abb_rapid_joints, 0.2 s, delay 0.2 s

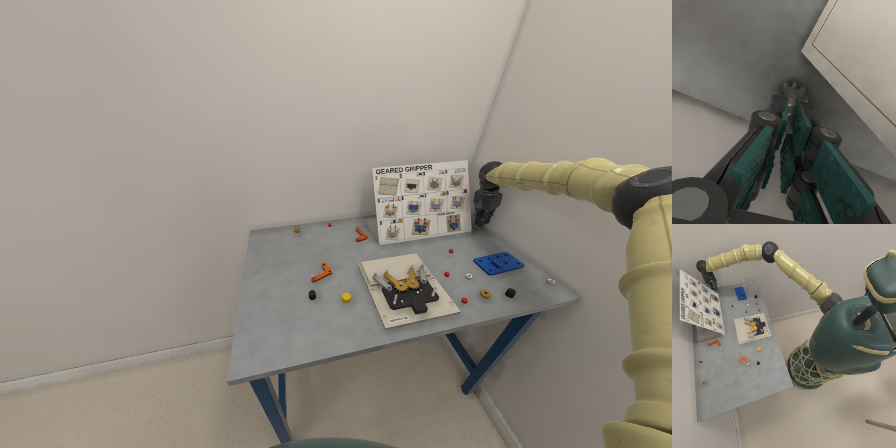R joints 114 37 33 55 116 65 -108, 962 -595 43, 11 -24 -96, 91 42 0, 7. Torso joints 559. Base. Camera 139 2 576, 82 3 -57, 4 -100 0
MoveAbsJ [113.7,36.9,33.4,54.7,115.9,65.2,-108.0], vmax, fine, tool0;
g_MoveTo 6.7;
Set_torso [559.2];
Set_base [0.0,0.0,0.0];

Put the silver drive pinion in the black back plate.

MoveAbsJ [119.1,36.7,31.0,58.5,116.5,67.7,-103.6], vmax, fine, tool0;
g_MoveTo 0.3;
Set_base [0.1,0.0,0.0];
